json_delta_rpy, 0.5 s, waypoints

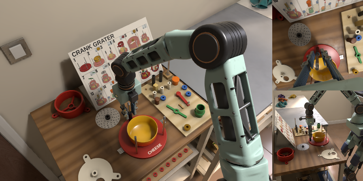R 529 -2 83, -1 1 -100, 1 -100 -1, 27. Base. Camera 48 268 889, 54 -35 -77, -59 -81 -5

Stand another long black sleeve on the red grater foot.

{"arm": {"position": {"x": 5.6, "y": -10.1, "z": 106.4}, "rotation": {"roll": 0.0, "pitch": -0.3, "yaw": 0.3}}, "base": {"forward": 0.0, "left": -0.1, "turn_left": 0.0}}
